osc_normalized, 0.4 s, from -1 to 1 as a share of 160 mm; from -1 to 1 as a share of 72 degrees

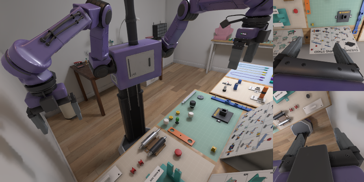R 400 -472 397, 0 0 -100, 0 -100 0, 94. L 577 178 477, 0 0 -100, 0 100 0, 94. Base. Camera 797 -388 682, -76 38 -53, 50 86 -10

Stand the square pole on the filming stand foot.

[0.000, 0.000, 0.000, 0.000, 0.000, 0.000, -1.00, -0.094, 0.056, -0.101, 0.002, 0.011, -0.021, -1.00, 0.001, 0.000, -0.001]
